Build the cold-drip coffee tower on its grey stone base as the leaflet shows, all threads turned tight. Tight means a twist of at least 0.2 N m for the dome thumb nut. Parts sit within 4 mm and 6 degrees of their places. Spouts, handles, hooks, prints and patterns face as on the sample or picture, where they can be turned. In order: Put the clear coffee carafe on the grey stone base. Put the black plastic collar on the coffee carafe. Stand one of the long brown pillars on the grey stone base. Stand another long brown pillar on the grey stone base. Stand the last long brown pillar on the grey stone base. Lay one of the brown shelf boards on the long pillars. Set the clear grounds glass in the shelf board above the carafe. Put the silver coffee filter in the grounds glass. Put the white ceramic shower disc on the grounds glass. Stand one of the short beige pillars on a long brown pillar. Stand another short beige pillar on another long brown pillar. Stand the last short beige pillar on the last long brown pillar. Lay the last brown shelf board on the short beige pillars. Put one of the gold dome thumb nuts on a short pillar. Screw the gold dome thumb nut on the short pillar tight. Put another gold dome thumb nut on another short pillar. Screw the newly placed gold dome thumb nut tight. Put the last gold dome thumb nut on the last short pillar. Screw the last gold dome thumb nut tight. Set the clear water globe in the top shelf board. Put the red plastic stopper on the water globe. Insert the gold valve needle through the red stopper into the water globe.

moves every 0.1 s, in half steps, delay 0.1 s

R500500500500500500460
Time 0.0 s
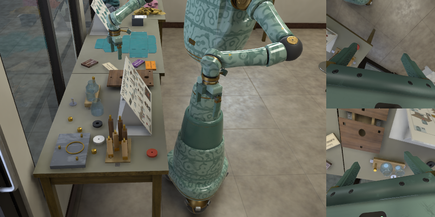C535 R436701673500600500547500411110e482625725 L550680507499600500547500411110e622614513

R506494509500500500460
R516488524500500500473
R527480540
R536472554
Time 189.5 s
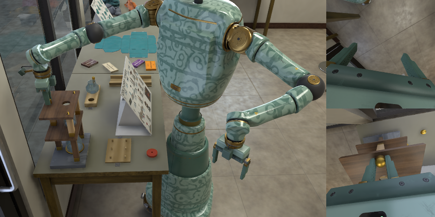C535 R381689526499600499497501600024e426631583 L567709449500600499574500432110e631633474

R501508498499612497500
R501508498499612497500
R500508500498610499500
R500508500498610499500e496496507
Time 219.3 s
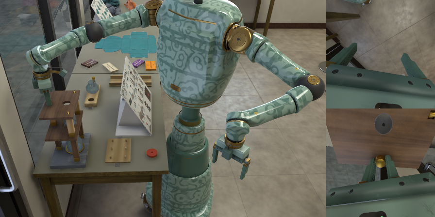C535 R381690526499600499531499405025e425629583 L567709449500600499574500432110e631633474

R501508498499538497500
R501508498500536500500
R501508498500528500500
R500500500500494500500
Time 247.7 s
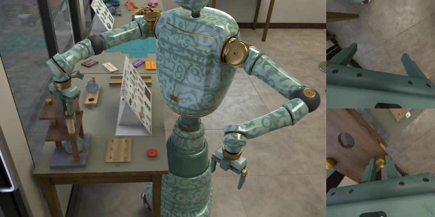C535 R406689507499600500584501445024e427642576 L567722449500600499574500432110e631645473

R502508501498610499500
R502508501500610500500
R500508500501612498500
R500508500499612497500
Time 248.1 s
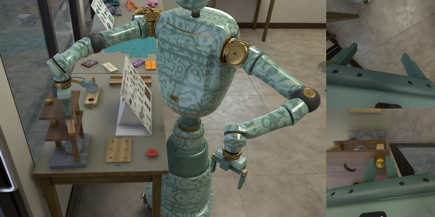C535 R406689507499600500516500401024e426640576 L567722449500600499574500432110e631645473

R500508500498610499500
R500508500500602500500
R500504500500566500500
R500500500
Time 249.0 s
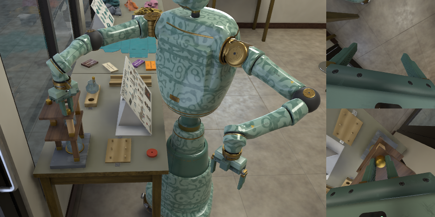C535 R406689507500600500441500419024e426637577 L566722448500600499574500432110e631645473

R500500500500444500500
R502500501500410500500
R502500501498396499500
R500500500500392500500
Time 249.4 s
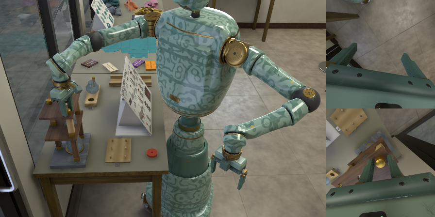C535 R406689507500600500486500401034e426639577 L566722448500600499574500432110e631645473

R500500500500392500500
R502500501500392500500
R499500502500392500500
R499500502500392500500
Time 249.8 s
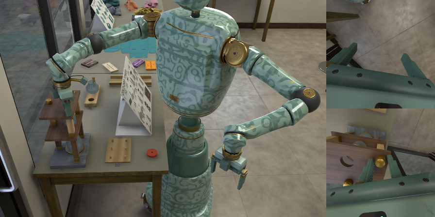C535 R406689507500600500554500416034e427641576 L566722448500600499574500432110e631645473

R499498502500392500500
R502498501500392500500
R502500501500392500500
R500500500499392502500
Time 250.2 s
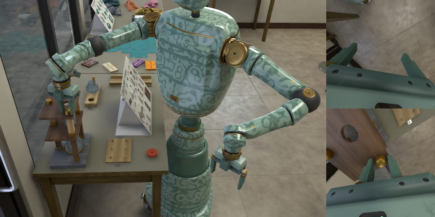C535 R406689507501600500598499481034e428644575 L566722448500600499574500432110e631645473

R500500500499392502500
R500500500500392500500
R500498500500392500500
R502500501500392500500
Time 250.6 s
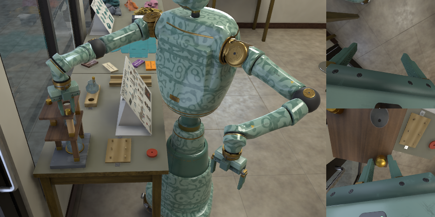C535 R406689507500600500581500559034e429646574 L566722448500600499574500432110e631645473

R502500501499392502500
R500498500499394502500
R499498502500394500500
R500500500500392500500
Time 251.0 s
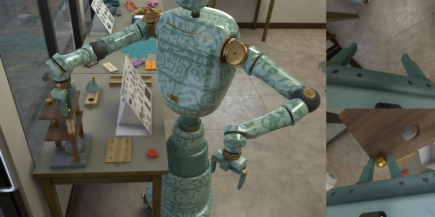C535 R406689507500600500513500599034e430649574 L566722448500600499574500432110e631645473

R500500500500392500500
R502500501500392500500
R501500503499392502500
R499498502499392502500
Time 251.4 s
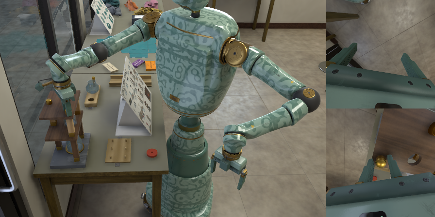C535 R406689507500600500430500571034e431651573 L566722448500600499574500432110e631645473

R499498502500392500500
R500500500500392500500
R500500500500392500500
R502500501500400500500
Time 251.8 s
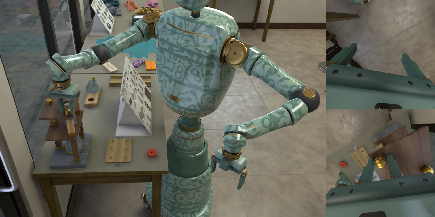C535 R406689507500600500400500498034e433653571 L566722448500600499574500432110e631645473

R502498501500438500500
R500498500500478500500
hold
hold
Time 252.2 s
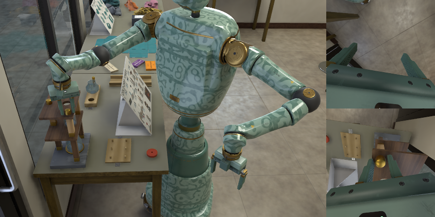C535 R406689507500600500408500460034e433654571 L566722448500600499574500432110e631645473

R502500501500500500466
hold
hold
hold
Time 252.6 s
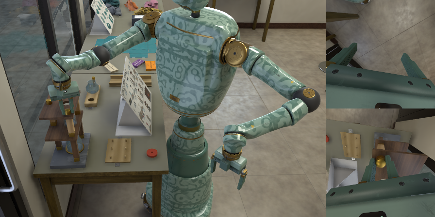C535 R406689507500600500408500460025e433654571 L566722448500600499574500432110e631645473

hold
R499504502
R500508500500508500500
R500510500500546500500
R500510500500588500500
R499510502500606500500
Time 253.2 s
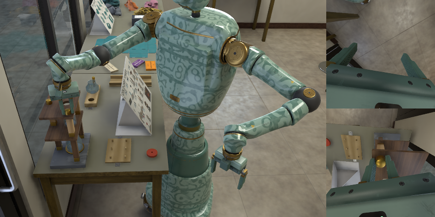C535 R406689507500600500404500474025e433653571 L567722449500600499574500432110e631645473

R499510502501610498500
R499510502501612498500
R500510500500612500500
R500510500500610500500
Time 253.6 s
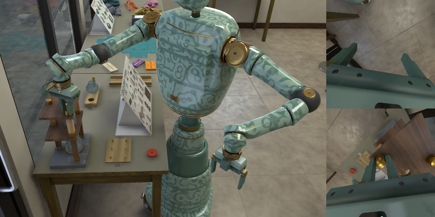C535 R406689507500600500420500560025e431651572 L567722449500600499574500432110e631645473

R500510500501610498500
R500510500501612498500e500500504
R502510501500612500500e498502503
R502510501500610500500
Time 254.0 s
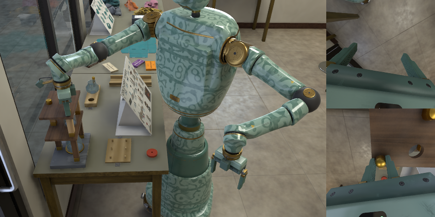C535 R406689507500600500489500599025e430650573 L567722449500600499574500432110e631645473

R500510500499610497500
R500510500499612497500
R500508500500612500500
R500508500500610500500
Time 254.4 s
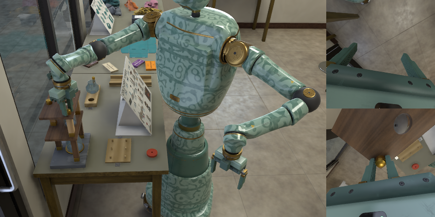C535 R406689507500600500558500582025e429648574 L567722449500600499574500432110e631645473

R500508500501610498500
R500508500501612498500
R500508500500612500500
R500508500500610500500
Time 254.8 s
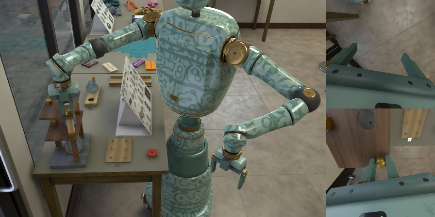C535 R406689507500600500599500514025e428646575 L567722449500600499574500432110e631645473

R500508500501610498500
R500508500501612498500
R500508500500612500500
R500508500500610500500
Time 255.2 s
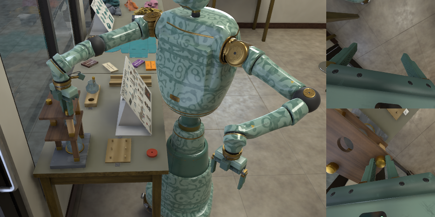C535 R406689507500600500570500429024e427642576 L567722449500600499574500432110e631645473

R500508500500610500500
R500508500500612500500
R500508500499612497500
R500508500498610499500
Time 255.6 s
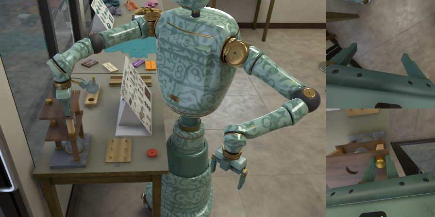C535 R406689507499600500506500400024e427640576 L567722449500600499574500432110e631645473

R499508502500604500500
R499504502500566500500
R499500502500524500500
R500498500
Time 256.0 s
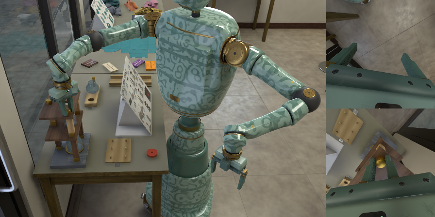C535 R406689507500600500442500419024e426638577 L567722448500600499574500432110e631645473

hold
hold
R500498500500492500510
R500498500500478500500
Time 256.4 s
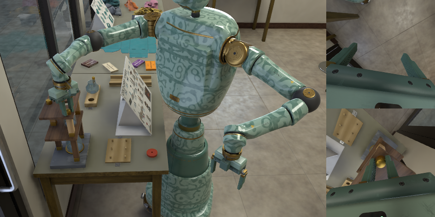C535 R406689507500600500442500418034e426638577 L566722448500600499574500432110e631645473

R500500500500446500500
R501500503500412500500
R501500503500396500500
R500500500500392500500
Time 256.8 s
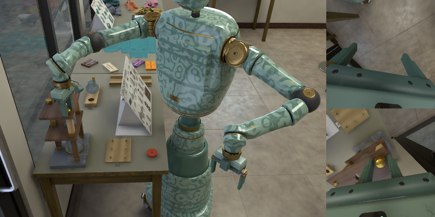C535 R406689507500600500486500401034e426639576 L566722448500600499574500432110e631645473

R500500500500392500500
R499500502500392500500
R502500501500392500500
R500498500499392502500
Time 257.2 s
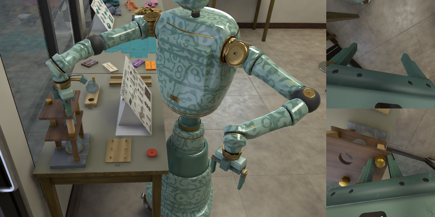C535 R406689507501600500562500422034e427642576 L566722448500600499574500432110e631645473

R500500500499392502500
R502500501500392500500
R500498500500392500500
R499500502500392500500
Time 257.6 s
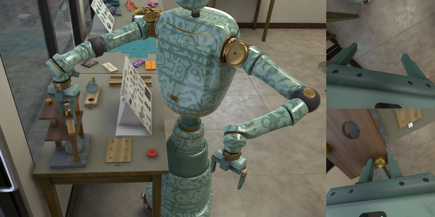C535 R406689507500600500600500491034e428645575 L566722448500600499574500432110e631645473

R499500502500392500500
R500498500500392500500
R502500501499392502500
R502500501499392502500
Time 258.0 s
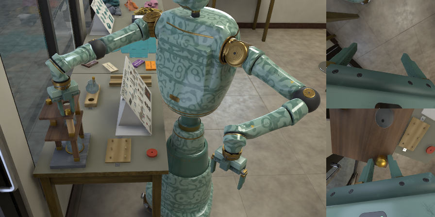C535 R406689507500600500568500574034e429648574 L566722448500600499574500432110e631645473

R499498502500392500500
R500500500500392500500
R500500500500392500500
R500500500499392502500
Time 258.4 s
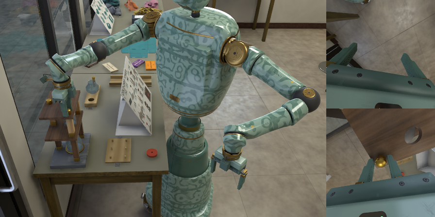C535 R406689507500600500493500600034e430650573 L566722448500600499574500432110e631645473

R502498501499392502500e509516494
R502498501500392500500
R500500500500392500500
R500500500500392500500
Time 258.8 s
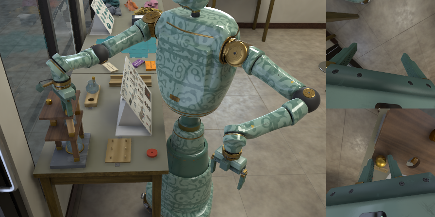C535 R406689507500600500423500563034e432652572 L566722448500600499574500432110e631645473

R499500502500394500500
R501500503500394500500
R502498501499392502500
R500498500499400502500
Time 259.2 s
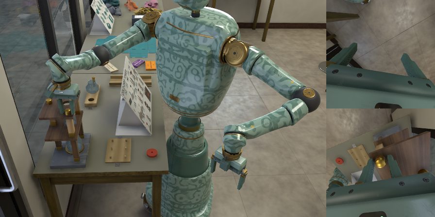C535 R406689507500600500400500498034e433653571 L566722448500600499574500432110e631645473

R500500500500436500500
hold
hold
hold
